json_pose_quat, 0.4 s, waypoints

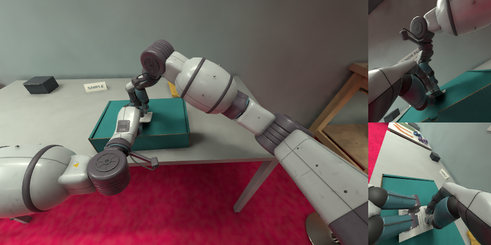R 760 126 120, -2 -2 -100, 65 76 -3, 3, tips 22 46 154, 30 70 155, 6 70 155. L 681 128 126, 78 0 -63, -63 0 -78, 16, tips 21 -39 153, 30 -75 154, 6 -75 155. Base. Head -5 42. Camera 247 -7 491, 74 -7 -67, -9 -100 0
{"right": {"position": [0.760, 0.126, 0.120], "rotation": [0.005, -0.349, -0.937, 0.014], "gripper": 0.003, "thumb": [0.022, 0.046, 0.154], "index": [0.030, 0.070, 0.155], "middle": [0.006, 0.070, 0.155]}, "left": {"position": [0.681, 0.128, 0.126], "rotation": [0.303, -0.639, 0.637, -0.307], "gripper": 0.016, "thumb": [0.021, -0.039, 0.153], "index": [0.030, -0.075, 0.154], "middle": [0.006, -0.075, 0.155]}, "base": [0.000, 0.000, 0.000], "head": [-0.089, 0.734]}

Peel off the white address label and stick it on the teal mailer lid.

{"right": {"position": [0.756, 0.127, 0.117], "rotation": [0.006, -0.348, -0.937, 0.014], "thumb": [0.022, 0.047, 0.154], "middle": [0.006, 0.070, 0.154]}, "left": {"position": [0.681, 0.128, 0.125], "rotation": [0.300, -0.640, 0.640, -0.301]}, "head": [-0.090, 0.732]}
